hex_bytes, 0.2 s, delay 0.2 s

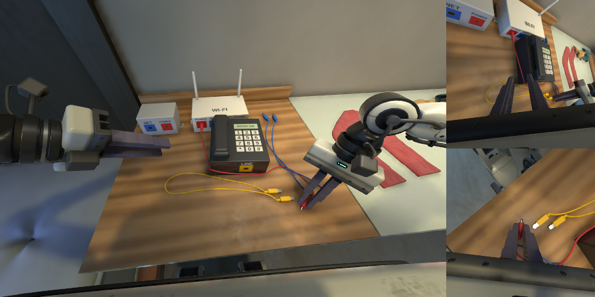R 223 407 157, -19 96 -21, -74 0 67, 11. L -151 279 238, 61 64 47, 71 -71 5, 29. Base. Head -4 50. Camera 423, 0 77 64, 100 0 0

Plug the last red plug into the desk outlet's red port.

8998296CE78B7FD977FFF800800800800800800C6B800800800800800
